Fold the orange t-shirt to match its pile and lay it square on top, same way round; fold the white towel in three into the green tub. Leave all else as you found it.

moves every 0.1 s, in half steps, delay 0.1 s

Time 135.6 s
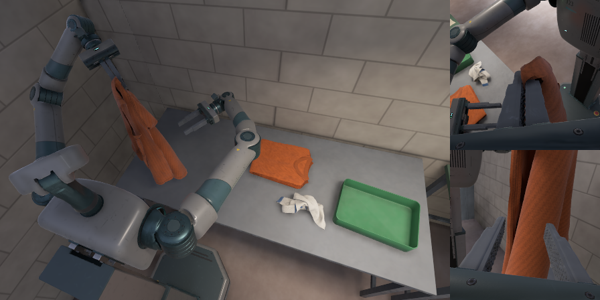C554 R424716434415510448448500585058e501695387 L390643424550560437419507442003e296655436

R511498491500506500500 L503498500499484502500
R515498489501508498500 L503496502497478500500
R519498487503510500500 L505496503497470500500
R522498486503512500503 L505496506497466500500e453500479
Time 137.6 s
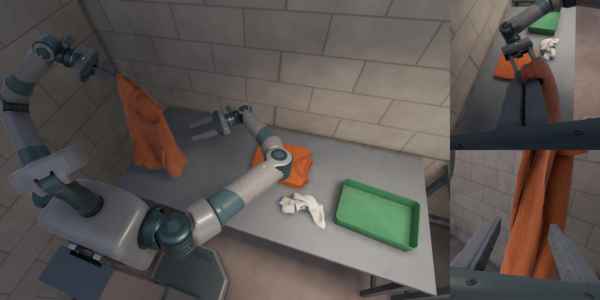C554 R437717427403511478478500598070e529695362 L392644433580560499498500400003e268649419

R507498490500520500500 L502496511500460500500
R507498490500520500504 L502496511500458500500
R507498490500520500500 L502498511500458500500
R505498489502520501500 L502496511500460500500
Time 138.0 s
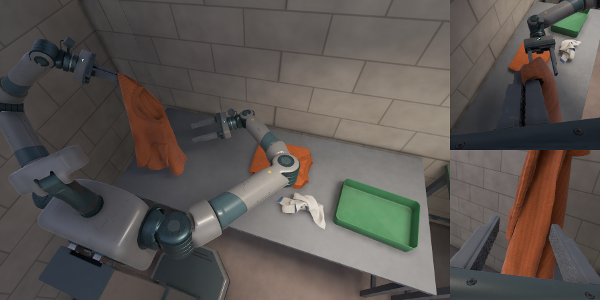C554 R438717426401511488488500599074e534695355 L393644435578560516520500402003e267646416

R507498490502520501500 L502496511500460500500
R505498489500520500500 L504496512500460500500e510462490
R505498489500520500500 L502498511501460498500
R505498489500520500503 L502498511501458498500
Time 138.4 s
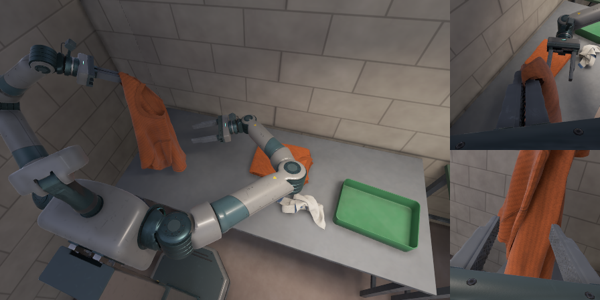C554 R439717425401511499499500600074e538695348 L393643437573560532540500408003e268640414

R502498490500520500500 L500498510501458498500
R502498490500520500500 L500496510500458500500
R502500490500518500500 L500496510500460500500
R502500490500518500500 L500496510500460500500
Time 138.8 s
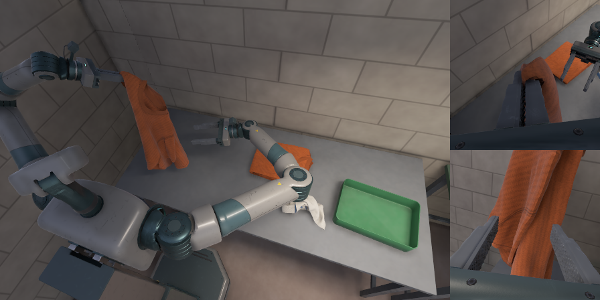C554 R439717424401511510510500599077e541696341 L393643440564560548560500420003e271634414

R502498490500520500500 L500498510500460500500
R501498491500520500503 L500498510500460500500
R500496490500518500500e514496466 L500496507500462500500
R499498492502516501500e510496475 L501496506502466501500
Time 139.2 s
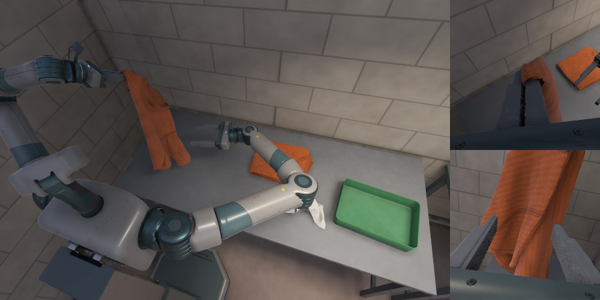C554 R440717423402511519519500598080e544696335 L394644441554560559574500433003e277627414

R497498493502512501500 L499496504502472501500
R498500496500510500500 L499498502500480500500
R498498496 L499498502501488498500
hold
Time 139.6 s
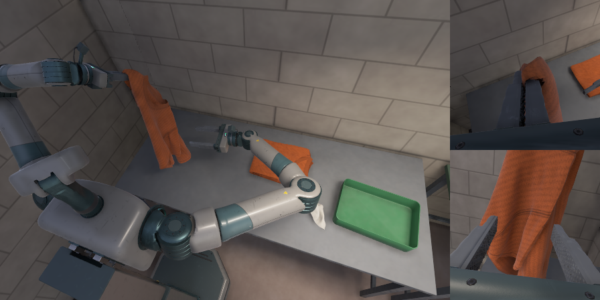C554 R440717422404510525525500597080e545695332 L394643442546560565582500442003e282623414

hold
hold
hold
hold
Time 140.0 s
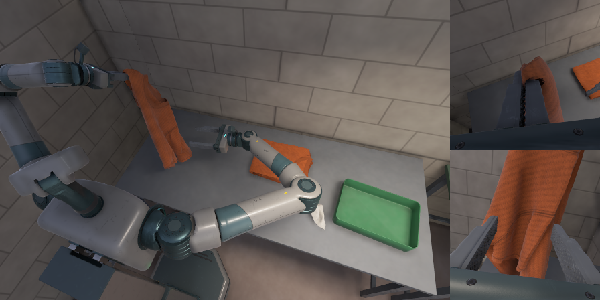C554 R439717422404511525525500597080e545695331 L394644442546560566582500443003e282622414

hold
hold
hold
hold
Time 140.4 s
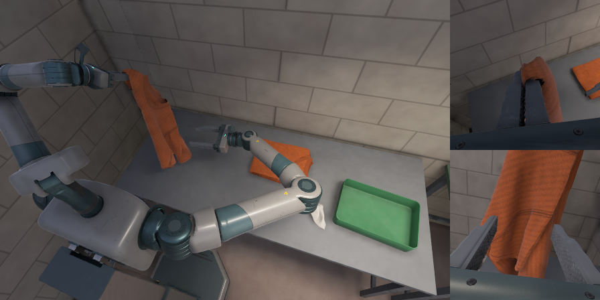C554 R440717422404511525525500597080e545695331 L394644442546560566582500443003e282622414

hold
hold
hold
hold
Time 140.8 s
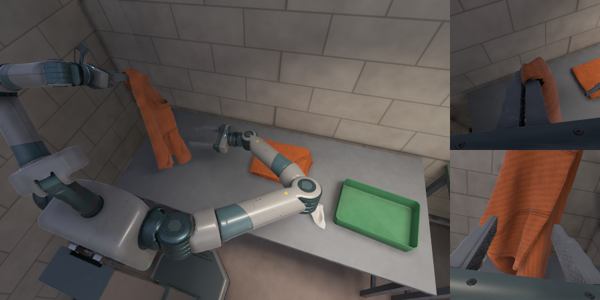C554 R440717422404511525525500597080e545695331 L394644442546560566582500443003e282622414

hold
hold
hold
hold
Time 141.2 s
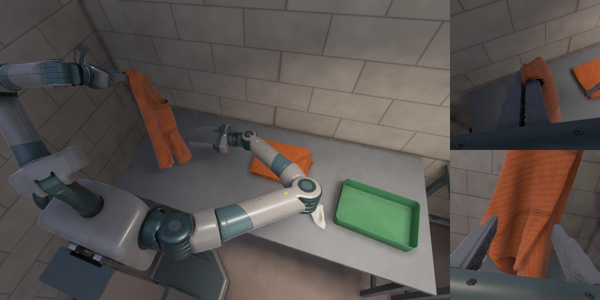C554 R440717422404511525525500597080e545695331 L394644442546560566582500443003e282622414

hold
R497498498 L497498498
hold
hold
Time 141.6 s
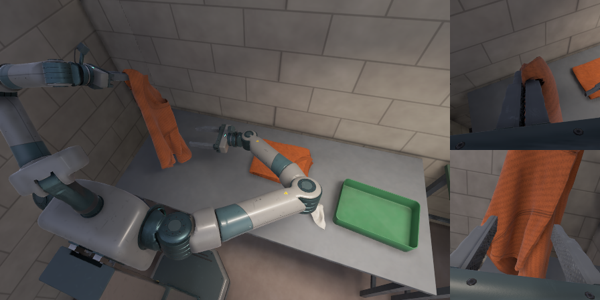C554 R439717422404511525525500597080e545695332 L394644443546560566582500443003e282623414

R497498498
L497496498
hold
hold
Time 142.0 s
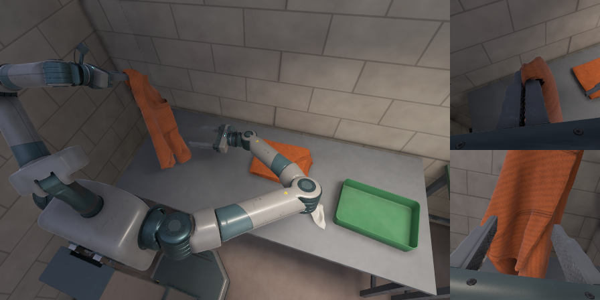C554 R439717422404511525525500597080e545695332 L394643443546560566582500443003e282623414

hold
L498498496
hold
hold
hold
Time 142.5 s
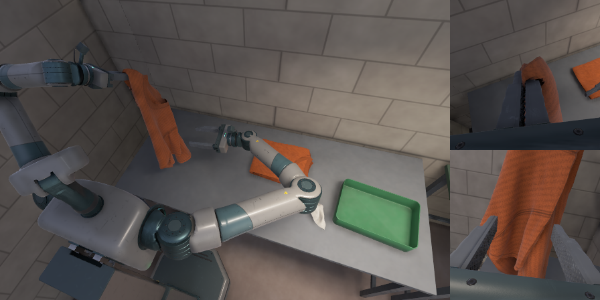C554 R439717422404511525525500597080e545695332 L393643443546560566582500443003e282623414

hold
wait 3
L500498497500502500500
R497498498500498500500 L500498497500506500500
R494498498500496500500 L501498496500514500500e484514501
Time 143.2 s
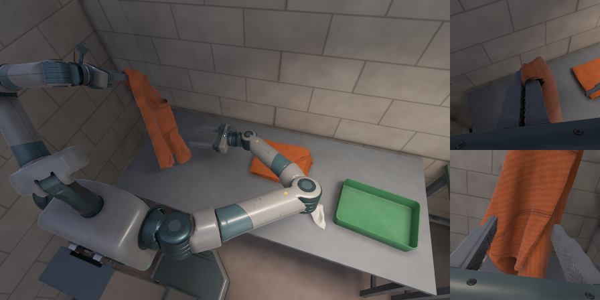C554 R439717422404511525525500597080e545695332 L394644443546560565582500442003e281623414

R491498499500492500497 L501498496500520500500
R490498498500490500500 L501498496500526500500
R487500498500488500500 L503498495500530500500
R487500498500488500500 L503496495501534498500
